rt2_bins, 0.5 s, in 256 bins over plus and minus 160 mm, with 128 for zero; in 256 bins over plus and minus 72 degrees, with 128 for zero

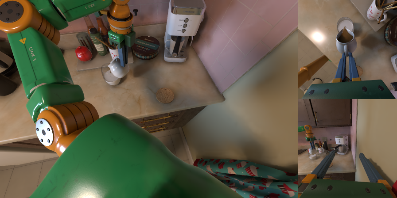R 326 -272 326, 72 69 -7, 68 -72 -13, 80. L 335 311 194, -5 13 -99, 99 13 -3, 7. Camera 107 37 511, 39 26 -88, 56 -83 0

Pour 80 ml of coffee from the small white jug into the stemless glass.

0 128 128 128 128 128 128 0 127 134 131 114 127 129 255
